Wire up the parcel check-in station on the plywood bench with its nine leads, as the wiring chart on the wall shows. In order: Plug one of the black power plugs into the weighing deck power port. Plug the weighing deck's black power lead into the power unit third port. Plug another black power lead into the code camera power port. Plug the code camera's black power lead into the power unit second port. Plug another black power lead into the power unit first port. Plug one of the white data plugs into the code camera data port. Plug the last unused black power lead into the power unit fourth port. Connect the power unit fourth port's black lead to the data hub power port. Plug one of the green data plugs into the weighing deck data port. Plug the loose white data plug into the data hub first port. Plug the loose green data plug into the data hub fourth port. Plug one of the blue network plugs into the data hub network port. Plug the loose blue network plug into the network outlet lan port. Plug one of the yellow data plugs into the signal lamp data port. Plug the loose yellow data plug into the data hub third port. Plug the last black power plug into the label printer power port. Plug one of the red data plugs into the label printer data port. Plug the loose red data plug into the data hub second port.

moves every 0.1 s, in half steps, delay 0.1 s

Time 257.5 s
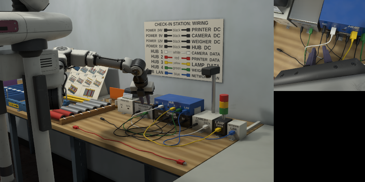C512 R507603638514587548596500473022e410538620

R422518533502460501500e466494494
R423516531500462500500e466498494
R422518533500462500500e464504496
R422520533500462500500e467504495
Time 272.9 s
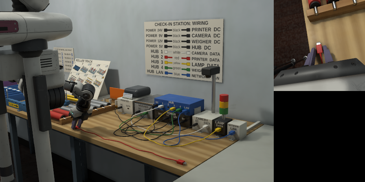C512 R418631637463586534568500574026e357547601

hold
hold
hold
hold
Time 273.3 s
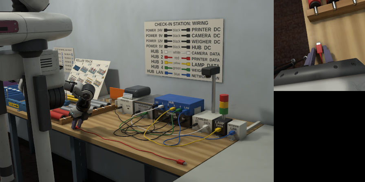C512 R418631637463586534568500574026e356547601

hold
R500500500500500500473
hold
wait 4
R500494500
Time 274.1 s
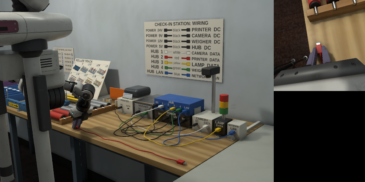C512 R418631637463586534568500574017e356547601

R504470498500502500500
R511448499500506500500
R525444511498516499500
R537456524498528499500e511472499
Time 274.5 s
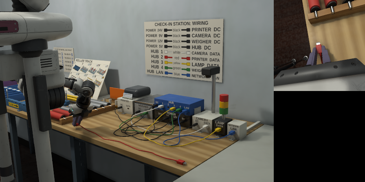C512 R419625637464586535569500572016e356544600

R544476535500536500500e516480506
R544492538500538500500
R543500539500538500500
R541502538500538500500
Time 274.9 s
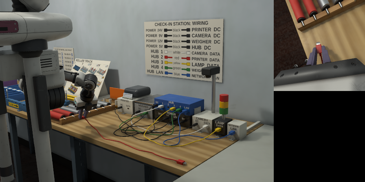C512 R427619643473587541584500554016e359540600

R543502536500538500500
R544502538501538498500e509502508
R544504538501540498500
R543502536500540500500
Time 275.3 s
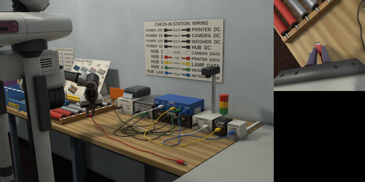C512 R436620651485587547596500529016e361542603

R541504535500538500500
R543502536500538500500
R543502536500538500500e512506510
R543502536501538498500e511506509
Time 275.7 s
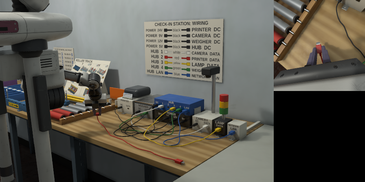C512 R445620659499587549600501501017e362544605

R543504536501538498500e508510509
R541504535498538499500e511514512
R543502536500538500500e517512514
R544502535500538500500
